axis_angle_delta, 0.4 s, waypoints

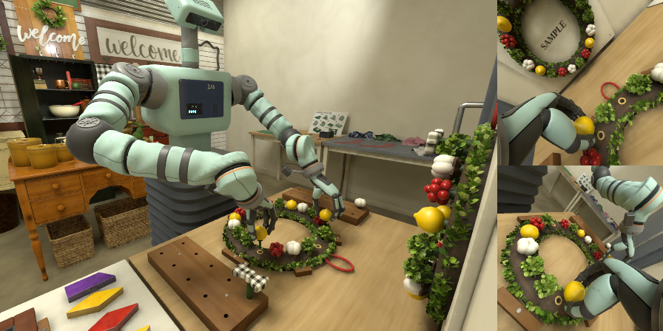R 479 -122 80, 0 0 -100, -1 100 0, 30, tips 12 17 105, 18 60 106, 3 59 105. L 546 78 80, 0 0 -100, -100 -9 0, 29, tips 13 -19 104, 18 -60 105, 3 -61 105. Base. Camera 824 -509 396, -68 68 -27, 71 71 0

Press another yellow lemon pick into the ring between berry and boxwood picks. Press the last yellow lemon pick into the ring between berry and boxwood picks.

right position: 0.1 -0.1 -0.5; gripper: 1.5; thumb: 0.1 1.5 -0.3; index: -0.1 -1.0 -0.2; middle: 0.1 -0.4 -0.1
left position: 0.1 0.0 -0.6; rotation: -0.83 -0.54 0.14 0.1; gripper: 1.4; thumb: 0.1 -2.0 -0.6; index: -0.1 1.3 -0.3; middle: 0.0 0.7 -0.2
base: 0.0 0.0 0.0
